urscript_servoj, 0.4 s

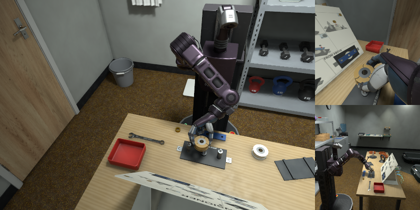R joints 137 -2 -129 101 -91 80 3, 537 4 88, 65 13 -75, 20 -98 0, 44, tips 12 10 104, 19 66 105, 5 67 105, -8 34 49, -18 35 44. Torso joints 463. Base. Camera 1013 40 771, -65 -27 -71, -32 95 -8
servoj([2.3912, -0.0362, -2.2522, 1.7592, -1.5811, 1.3954, 0.0484])
rq_move(117)
set_thumb([0.012, 0.010, 0.104])
set_index([0.019, 0.066, 0.105])
set_middle([0.005, 0.067, 0.105])
set_ring([-0.008, 0.034, 0.049])
set_little([-0.018, 0.035, 0.044])
set_torso([0.463])
set_base([0.000, 0.000, 0.0000])

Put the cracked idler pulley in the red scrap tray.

servoj([2.4196, 0.1851, -2.3941, 1.8299, -1.7145, 1.2428, -0.1220])
rq_move(164)
set_thumb([0.014, 0.033, 0.100])
set_index([0.019, 0.056, 0.104])
set_middle([0.005, 0.054, 0.102])
set_ring([-0.009, 0.035, 0.047])
set_little([-0.018, 0.035, 0.043])
set_base([0.000, 0.000, -0.0003])
